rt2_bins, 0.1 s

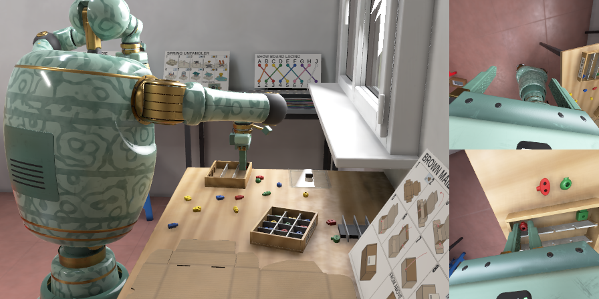R 568 -186 29, 0 0 -100, -91 -42 0, 16. L 488 219 283, 0 0 -100, 0 -100 0, 110. Base. Camera -831 -987 574, 81 51 -29, 53 -85 -1

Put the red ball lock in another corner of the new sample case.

0 128 128 126 128 128 128 224 128 128 128 128 128 128 0 128 128 128
